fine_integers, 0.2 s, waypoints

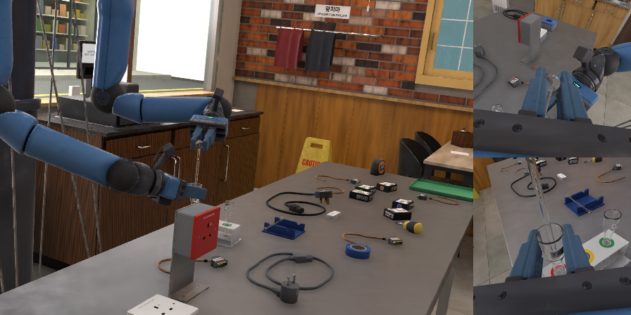R 417 133 911, 37 89 -26, 92 -38 0, 29. L 415 129 1035, 31 -91 -28, -95 -32 -1, 19. Base. Camera 1129 -1072 1289, -44 87 -20, 88 47 10
41679,13289,91087,-17177,-11486,-13149,2904,41515,12876,103508,16833,-12160,12640,1855,0,0,0

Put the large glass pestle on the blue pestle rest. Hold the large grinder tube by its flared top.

41671,13293,91024,-17201,-11486,-13113,2600,41522,12880,106634,16787,-12119,12669,1517,-15,-12,-2
